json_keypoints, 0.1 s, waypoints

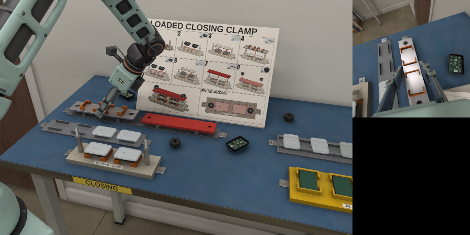R 512 234 40, -20 54 -82, 94 34 0, 51. Base. Camera -45 -455 549, 68 50 -54, 59 -81 0
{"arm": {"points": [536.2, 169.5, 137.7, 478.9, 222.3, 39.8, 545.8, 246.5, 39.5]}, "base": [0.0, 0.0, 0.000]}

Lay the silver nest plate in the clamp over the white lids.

{"arm": {"points": [527.9, 163.8, 162.9, 475.1, 217.9, 64.9, 532.7, 239.1, 64.7]}, "base": [-0.1, 0.5, 0.000]}
